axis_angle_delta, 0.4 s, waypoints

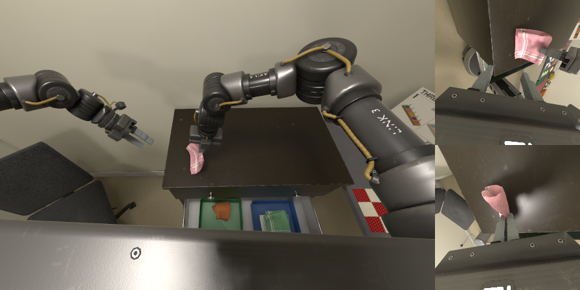R 465 80 485, 0 21 -98, 6 -97 -21, 3. L 456 290 533, -11 -61 -79, -14 -77 62, 60. Base. Camera 120 3 1054, 54 2 -84, 4 -100 0

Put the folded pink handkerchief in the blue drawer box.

right position: -2.6 -0.2 4.6; rotation: 0.92 -0.39 -0.01 6.3; gripper: 0.0
left position: 0.0 0.0 0.0
base: 0.0 0.0 0.0
